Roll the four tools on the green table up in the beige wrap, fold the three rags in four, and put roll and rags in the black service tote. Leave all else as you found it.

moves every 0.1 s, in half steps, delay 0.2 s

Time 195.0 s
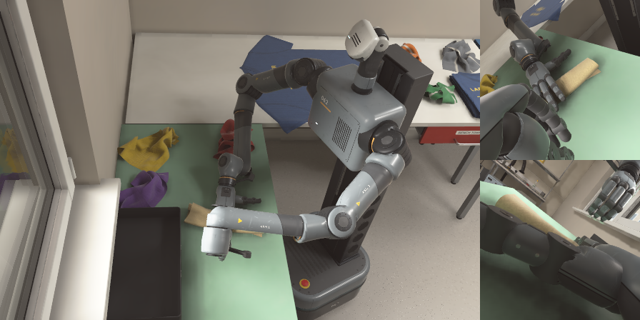C546 R516848509496591458491458410096t624501532i533643596m506653601r478645596e533787633 L513812454500600496490496401007t517465624i525442625m506442624r486441621e591765455

R500504490
R499504489
R500504487502498501500
R502504488
R500504490
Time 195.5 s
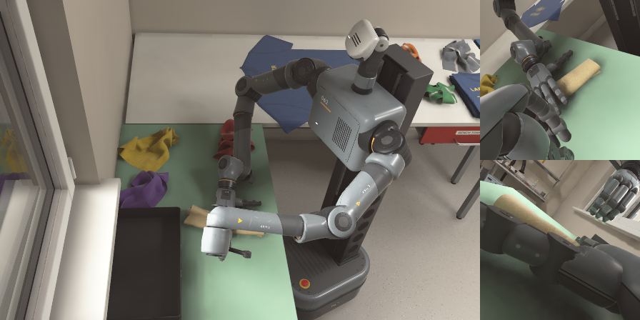C546 R516848506496591458491458410096t624501532i533643596m506653601r478645597e533788631 L513812454500600496490496401007t517465624i525442625m506442624r486441621e591765455

R500504490
R502504488
R500504487
R500504487501498498500
R500504490
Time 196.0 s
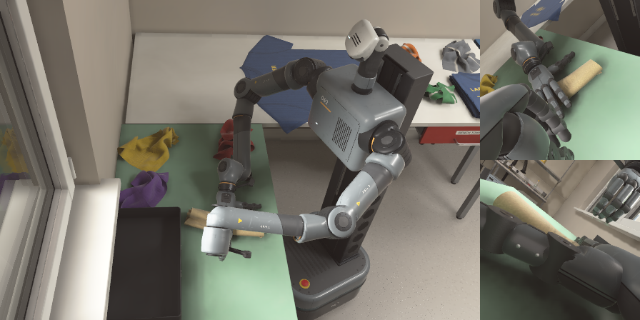C546 R516848503496591458492458410096t624501532i533643596m506653601r478645596e532788628 L513812454500600496490496401007t517465624i525442625m506442624r486441621e591765455

R500504490
hold
hold
hold
hold
